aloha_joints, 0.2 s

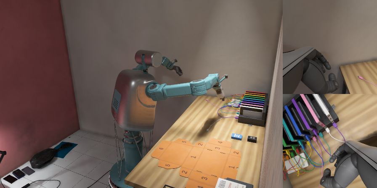R joints 131 55 -113 98 -87 55 -14, 669 -253 167, 65 64 -40, -3 -50 -86, 11, tips 18 28 106, 17 66 108, 7 43 74. L joints 128 39 -85 130 -116 102 -32, 536 126 249, 47 -39 -79, -64 -76 -1, 6, tips 18 -32 107, 18 -62 108, 6 -43 74. Torso joints 154. Base. Camera -481 -1618 804, 32 89 -34, 93 -35 -5
[2.230, 0.682, -1.483, 2.272, -2.027, 1.786, -0.556, 0.06, 0.018, -0.032, 0.107, 0.018, -0.062, 0.108, 0.006, -0.043, 0.074, 2.294, 0.956, -1.977, 1.702, -1.517, 0.956, -0.250, 0.12, 0.018, 0.028, 0.106, 0.017, 0.066, 0.108, 0.007, 0.043, 0.074, 0.154, 0.000, 0.000, 0.000]

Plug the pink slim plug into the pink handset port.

[2.229, 0.682, -1.483, 2.271, -2.028, 1.784, -0.556, 0.06, 0.018, -0.032, 0.106, 0.018, -0.062, 0.108, 0.006, -0.044, 0.075, 2.280, 0.856, -1.956, 1.639, -1.492, 1.002, -0.488, 0.12, 0.017, 0.028, 0.107, 0.017, 0.066, 0.108, 0.007, 0.043, 0.074, 0.154, 0.000, 0.000, 0.000]
